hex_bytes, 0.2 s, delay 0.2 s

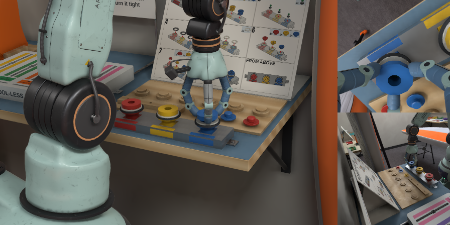R 65 515 1151, 0 100 0, 0 0 100, 39, tips 0 -26 146, 24 14 146, -24 14 146. Camera 1431, -2 41 91, 100 4 0

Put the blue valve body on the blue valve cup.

8097F67FF8037FCCDDD50800800800800800800800800800
